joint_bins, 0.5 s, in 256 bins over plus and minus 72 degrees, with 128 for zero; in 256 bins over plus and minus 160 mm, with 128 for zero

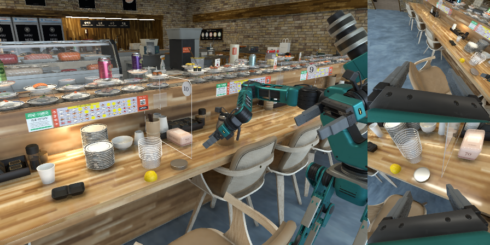R joints 87 87 -99 126 38 -88 -78, 398 -488 861, 38 -61 -70, -85 -53 0, 86. L joints 141 31 -118 122 61 -43 -94, 484 13 1093, 78 -42 -47, -47 -88 0, 94. Torso joints 96. Camera 1142 335 1325, -56 -77 -32, -81 59 -1

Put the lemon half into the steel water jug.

134 101 120 86 135 155 108 233 128 128 128 128 128 128 128 255 129
